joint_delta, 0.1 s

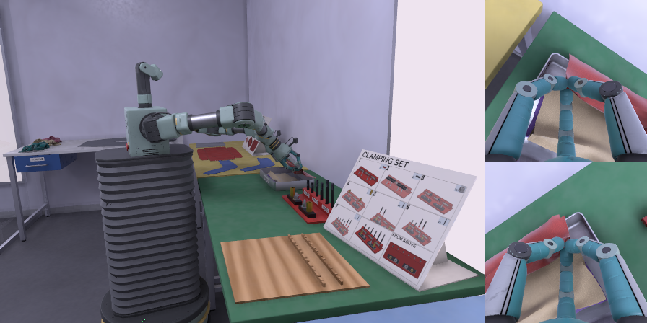R joints 102 30 -121 89 -148 73 39, 699 -246 96, 65 -23 -72, -74 -38 -55, 0, tips 0 -12 145, 6 3 142, -5 3 142. L joints 81 2 -83 62 63 -83 -128, 740 -22 97, 69 0 -72, 58 -60 55, 1, tips 0 10 145, 7 -2 144, -7 -4 144. Torso joints 303. Base. Camera -124 -1737 486, 33 92 -20, 94 -34 -3

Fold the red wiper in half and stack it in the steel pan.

R512497490500558493476499t500510495i491495495m509494494 L502499506500549465492499t500490495i487506493m513507492 B500500500
